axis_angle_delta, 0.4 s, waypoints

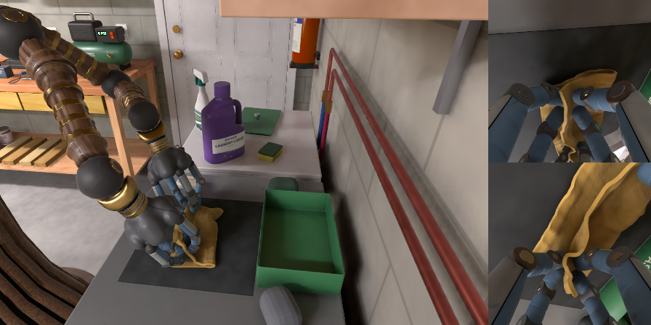R 734 24 35, 39 29 -87, 90 7 43, 13, tips 0 -17 179, 17 3 175, -3 16 176, -18 -6 178. L 682 174 36, 46 -18 -87, 57 81 14, 18, tips 0 19 177, 18 -1 178, 1 -19 178, -18 1 178. Base. Camera 1006 -459 610, -21 82 -52, 97 25 0

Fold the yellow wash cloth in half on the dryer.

right position: 0.0 0.1 0.2; gripper: 4.5; thumb: 0.0 -1.6 -0.2; index: 1.5 -0.4 0.4; middle: 0.3 1.6 0.3; ring: -1.5 0.6 0.0
left position: 0.0 0.0 0.3; rotation: -0.69 0.37 -0.62 0.1; gripper: 4.5; thumb: 0.0 1.3 0.2; index: 1.4 0.1 0.1; middle: 0.0 -1.3 0.2; ring: -1.5 -0.1 0.1
base: 0.0 0.0 0.0
